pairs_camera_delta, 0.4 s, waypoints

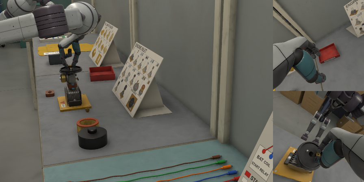R -330 -133 1794, 2 95 32, -98 8 -18, 2, tips 22 42 152, 24 75 155, 9 55 79. L -450 -366 2144, 3 95 32, -95 12 -29, 70, tips 21 -13 153, 34 -103 155, 9 -103 154. Base. Camera 628, -3 -95 -31

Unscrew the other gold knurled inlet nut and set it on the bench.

R: position x=+0 y=-1 z=+0 rotation rx=-2.6 ry=-53.5 rz=-18.5 grip=-2 thumb thumb_x=+3 thumb_y=+13 thumb_z=-4 index index_x=+2 index_y=-16 index_z=-5 | L: position x=+0 y=+0 z=-1 rotation rx=-0.1 ry=+0.1 rz=-0.1 grip=+1 thumb thumb_x=+0 thumb_y=+0 thumb_z=+0 index index_x=+0 index_y=+0 index_z=+0 middle middle_x=+0 middle_y=+0 middle_z=+0 | base forward=+0 left=+0 turn_left=+0.0
